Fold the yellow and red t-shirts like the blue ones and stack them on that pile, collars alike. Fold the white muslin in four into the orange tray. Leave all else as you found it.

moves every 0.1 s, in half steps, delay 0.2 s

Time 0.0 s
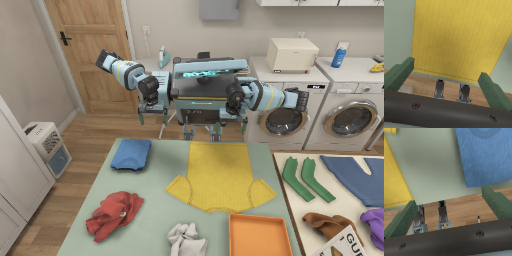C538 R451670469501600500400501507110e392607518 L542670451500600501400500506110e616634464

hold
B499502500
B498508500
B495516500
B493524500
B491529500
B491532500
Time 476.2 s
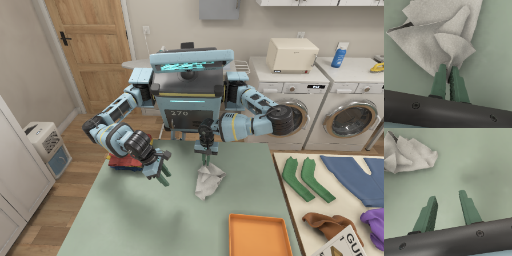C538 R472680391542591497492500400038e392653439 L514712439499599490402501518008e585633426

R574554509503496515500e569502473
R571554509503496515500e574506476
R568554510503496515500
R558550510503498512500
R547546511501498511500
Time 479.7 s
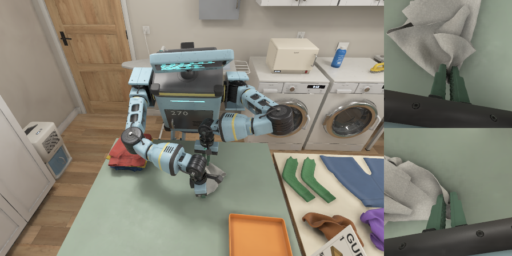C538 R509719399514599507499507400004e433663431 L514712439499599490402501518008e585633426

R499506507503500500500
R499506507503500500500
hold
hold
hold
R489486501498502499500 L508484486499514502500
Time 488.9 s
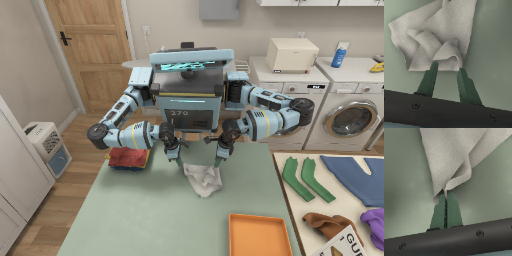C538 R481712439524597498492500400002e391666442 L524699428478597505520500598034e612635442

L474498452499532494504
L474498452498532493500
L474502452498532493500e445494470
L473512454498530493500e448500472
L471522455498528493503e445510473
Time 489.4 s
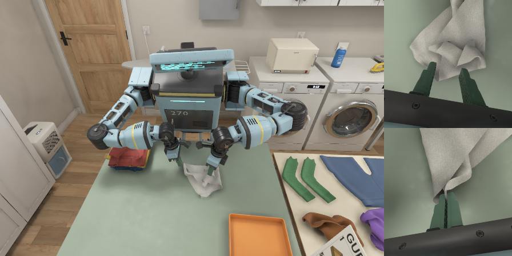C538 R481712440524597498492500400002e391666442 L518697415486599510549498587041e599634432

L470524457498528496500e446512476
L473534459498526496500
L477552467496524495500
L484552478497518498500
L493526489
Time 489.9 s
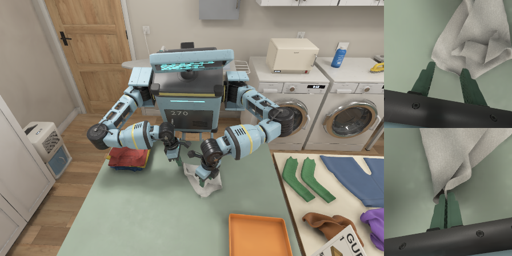C538 R481712439524597498492500400002e391666442 L510702403494599511570496571044e585636425

L501506498497502500500
L502498501
L500498500500500500500
hold
hold
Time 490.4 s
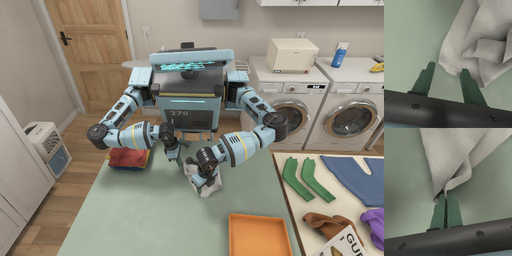C538 R481712440524597498492500400002e391666442 L508709401496599510576497565044e581640424

L498524499500500500504
L495548496
L497550498e488520496
L498534499
L500522500
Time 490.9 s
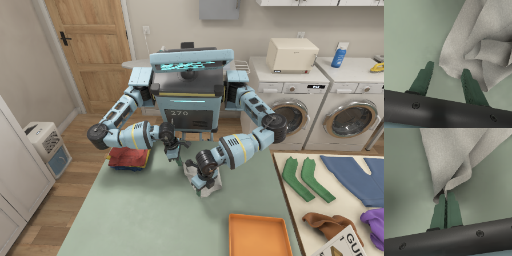C538 R481712440524597498492500400002e391666442 L508714400496599510576496565048e580643423

L500514500
L500506500
hold
hold
L502504501500500500493
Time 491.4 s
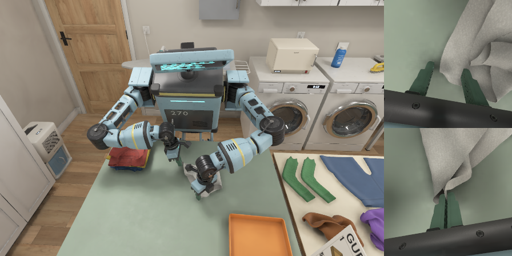C538 R481712440524597498492500400002e391666442 L507719400496599510576497565047e579645423

L505504504500500500485
L506504505
L507502508501500498490
L507502508
L505504504500500500490
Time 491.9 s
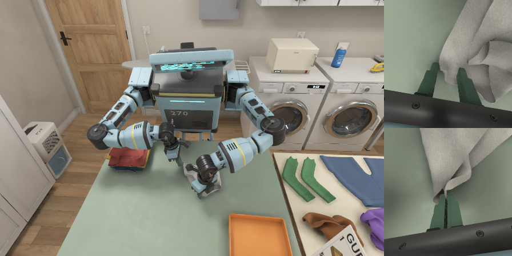C538 R481712440524597498492500400002e391666442 L508720400496599510576497565026e580645423

L505502504502500501490
L506504505502500501494
L506504505
L508504503500500500495
L508504506
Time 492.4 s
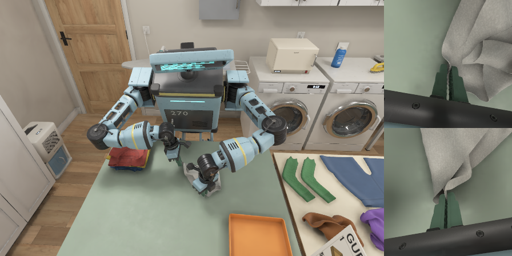C538 R481712440524597498492500400002e391666442 L509719402495599510576497565006e581645424

L508504506
hold
hold
hold
R499492494 L503476500501498498500
R497482490498500499500 L504450498500494500500
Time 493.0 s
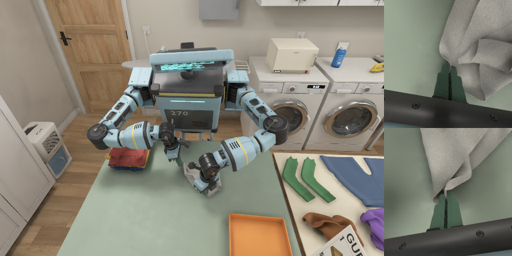C538 R481712440524597498492500400002e391666442 L510719403495599510576497565002e583645424

R494472485 L503434492500490503500
R490466480 L507434491502488504500e515466507
R488454470498500499500 L510434487502484504500e518464509
R485442463 L511434486504480505500e520470510
R483436459498500499500 L512434484502478507500e521474512
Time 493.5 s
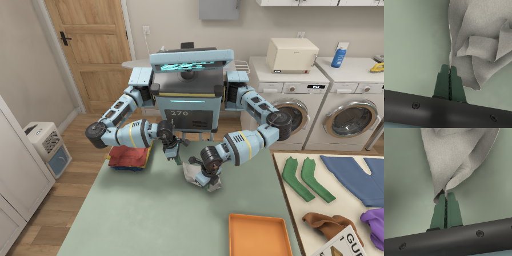C538 R480706437524597498492499400002e390663442 L512707401494599510572498569002e586639425

R483436454497500498500 L513436483502476507500e521476512
R482436448 L513436483501474508500e523478513
R480436447497500498500 L511436483501472508500e520476513
R483436444 L511436483501472508500e517472513
R484438442497502498500 L509436485499472507500
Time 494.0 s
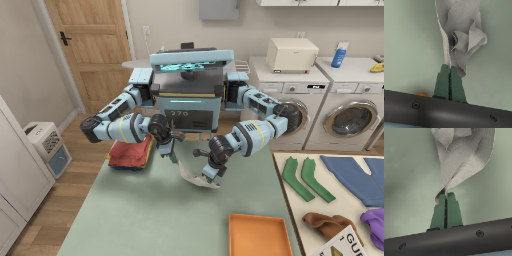C538 R476690425526596496493498400002e387654442 L515690397485598510556500583002e591632429

R484438442 L511438486499472507500
R486436443496500499500 L510436487498472509500
R487434445496500499500 L507434488498474509500
R490436447497500498500 L507436488499476507500
R492436451 L504436488499478507500e507472513
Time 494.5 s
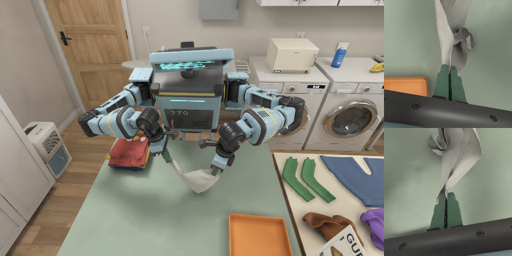C538 R472672410528596493492495400002e388645441 L518672393476597504533504594002e596625432

R491438455 L502436491498480506500e503468512
R494436462497500500500 L502434494499482504500e500472510
R496434469496500499500 L502432494499486504500e497470510
R497438478 L501438496500490503500
R498440486 L500442497499494502500
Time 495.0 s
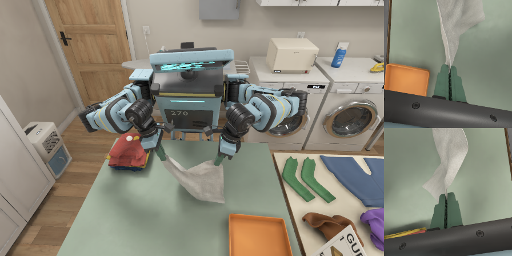C538 R470655397530595492493494400002e394636438 L519654391470595498513506599002e598618436

R499460494e509470502 L498462499
L500488500
hold
hold
hold
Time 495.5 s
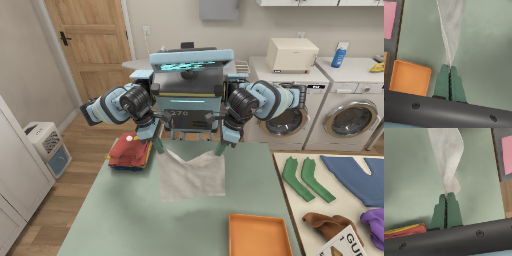C538 R469643394530595491493493401002e398628437 L519643390469595496508507599002e596613437

hold
hold
hold
hold
hold
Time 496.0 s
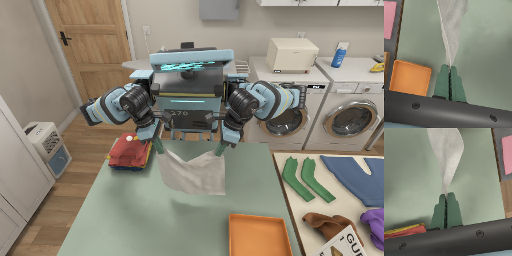C538 R469643394530595491493493401002e398629437 L519643390469595496508507599002e596613437

hold
hold
hold
hold
hold
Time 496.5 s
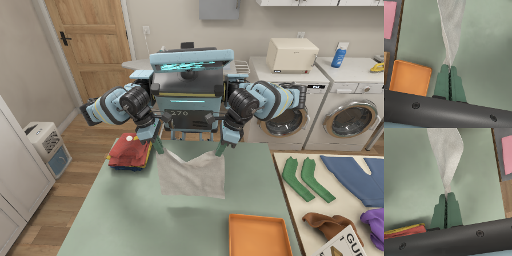C538 R469643394530595491493493401002e398629437 L519643390469595496508507599002e596613437

hold
hold
hold
hold
hold
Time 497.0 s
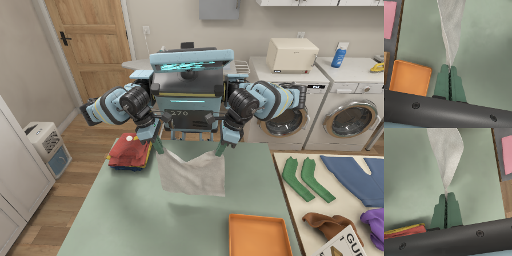C538 R469643394530595491493493401002e398629437 L519643390469595496508507599002e596613437

hold
hold
hold
hold
hold
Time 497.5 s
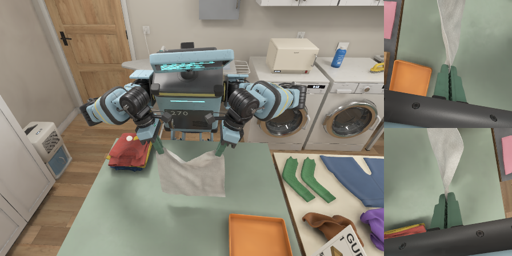C538 R469643394530595491493493401002e398629437 L519643390469595496508507599002e596613437

hold
hold
hold
hold
hold
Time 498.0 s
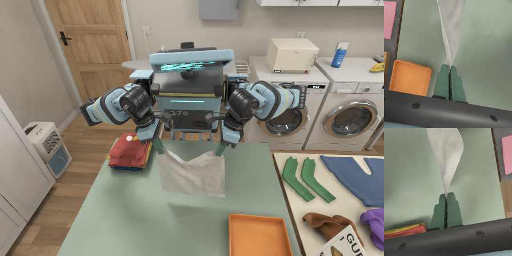C538 R469643394530595491493493401002e398629437 L519643390469595496508507599002e596613437

hold
R485502486495500496500 L498502486496500505500
R471506472491500493500 L496506472493500509500
R466512469489500491500 L496512466491500511500
R469516471491500493500 L496516469491500508500
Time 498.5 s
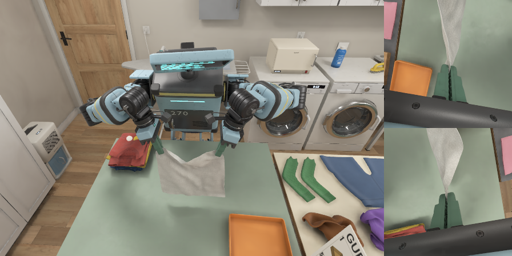C538 R468643393531595490493492401002e397629438 L519643389468594495508508599002e596613437

R477520484494500495500 L496520482494500505500
R484526498 L497526498
R495532516 L498532516
R500538533 L501538531
R503542545 L506544545e531510516
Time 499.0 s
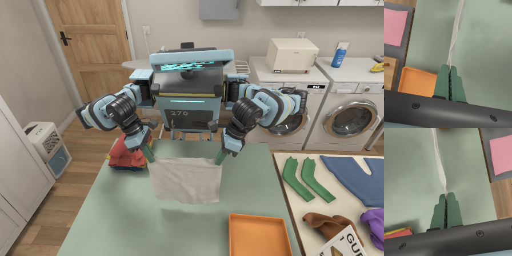C538 R461648388536592484492486401002e390635440 L518648383462592490508514599002e598618436

R505546552 L507548553
R506550558502500501500 L505550559503500500500
R506552560505500504500e477518517 L504552561505500496500
R506554560506500505500 L505554559506500495500
R506552560506500502500 L505552559505500494500
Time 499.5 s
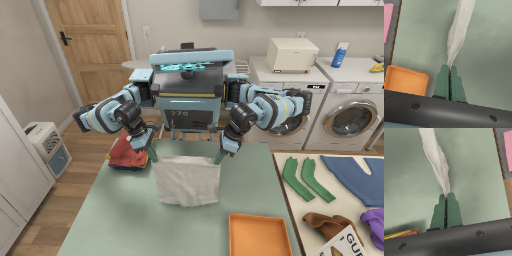C538 R462660400536592484492486401002e383642444 L519660395462592490507514599002e606622440

R506554560506500502500 L506554560504500495500
R505552559505500504500 L506552560504500495500e519512512
R506552560506500505500 L505552559505500496500e511508509
R506552560506500505500 L505552559506500495500
R504550556505500504500 L505550559506500495500
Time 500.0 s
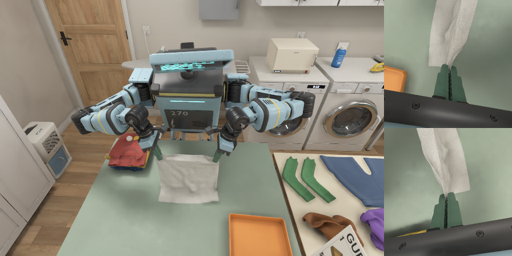C538 R463674416532594488492490401002e377648448 L520674411466594494508510599002e611626443

R506550555505500504500 L504550556505500494500
R505542549505500504500 L505542549504500495500
R504538544506500505500e498510503 L504536544504500495500
R503530535 L503532535
R504524528 L502526527
